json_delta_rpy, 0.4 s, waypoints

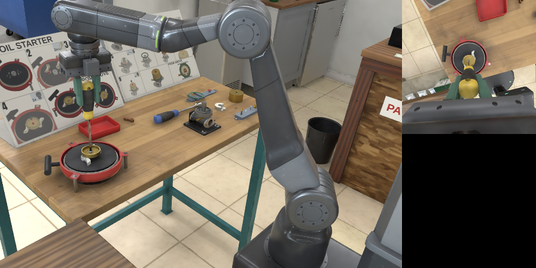R 574 262 227, 1 0 -100, -21 -98 -1, 31. Base. Camera -216 750 669, 56 -66 -50, -73 -68 8

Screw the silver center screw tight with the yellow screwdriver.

{"arm": {"position": {"x": 2.7, "y": 4.6, "z": -3.9}, "rotation": {"roll": -0.1, "pitch": 0.7, "yaw": -54.2}, "grip": 0.20}, "base": {"forward": 0.1, "left": 0.0, "turn_left": -0.1}}
